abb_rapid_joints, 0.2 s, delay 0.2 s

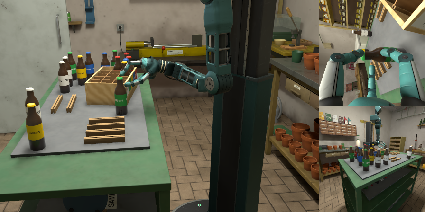R joints 96 -13 108 106 -66 106, 281 -309 1021, 89 -26 -36, -24 41 -88, 49, tips 0 -31 152, 29 17 153, -29 17 152. Torso joints 761. Base. Camera 1006 855 1422, -57 -74 -36, -79 62 -1
MoveAbsJ [95.7,-13.1,108.0,106.3,-66.4,106.3], vmax, fine, tool0;
g_MoveTo 48.9;
Set_thumb [0.0,-31.4,152.4];
Set_index [29.2,16.9,152.6];
Set_middle [-28.7,16.6,152.3];
Set_torso [760.9];
Set_base [0.0,0.0,0.0];

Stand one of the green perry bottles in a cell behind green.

MoveAbsJ [93.2,-7.2,115.9,90.2,-72.4,119.7], vmax, fine, tool0;
g_MoveTo 28.9;
Set_thumb [0.0,-22.3,150.0];
Set_index [16.8,9.3,149.1];
Set_middle [-17.3,10.0,148.8];
